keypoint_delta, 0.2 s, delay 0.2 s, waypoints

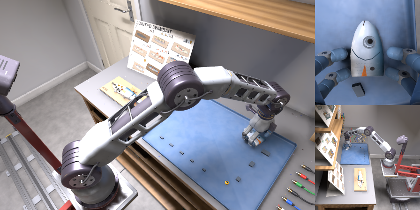R 358 792 529, 0 100 0, 87 0 49, 57, tips 18 -37 136, 18 36 137, -18 36 137, -18 -37 136. Base. Camera 806, -7 72 69, 100 9 0

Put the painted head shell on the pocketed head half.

R500507499504500504496500500t500501499i500500500m500500500r500500500 B500500500
